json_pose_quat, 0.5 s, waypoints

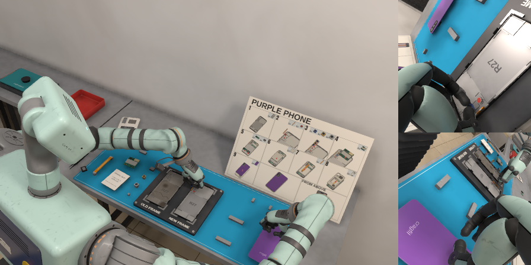R 509 -361 59, 0 0 -100, -13 99 0, 1, tips 15 29 91, 15 50 92, 6 36 62. L 513 -47 36, 11 16 -98, -25 96 13, 0, tips 15 -29 91, 16 -46 92, 5 -37 55. Base. Camera -193 -598 1053, 60 46 -66, 63 -77 4
{"right": {"position": [0.509, -0.361, 0.059], "rotation": [0.001, -0.065, 0.998, 0.000], "gripper": 0.001, "thumb": [0.015, 0.029, 0.091], "index": [0.015, 0.050, 0.092], "middle": [0.006, 0.036, 0.062]}, "left": {"position": [0.513, -0.047, 0.036], "rotation": [0.067, -0.121, 0.988, 0.074], "gripper": 0.000, "thumb": [0.015, -0.029, 0.091], "index": [0.016, -0.046, 0.092], "middle": [0.005, -0.037, 0.055]}, "base": [0.000, 0.000, 0.000]}

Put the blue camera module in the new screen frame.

{"right": {"position": [0.509, -0.360, 0.059], "thumb": [0.014, 0.029, 0.091], "middle": [0.006, 0.037, 0.062]}, "left": {"position": [0.523, -0.056, 0.021], "rotation": [0.075, -0.118, 0.987, 0.073], "thumb": [0.016, -0.034, 0.089], "index": [0.016, -0.042, 0.090]}}
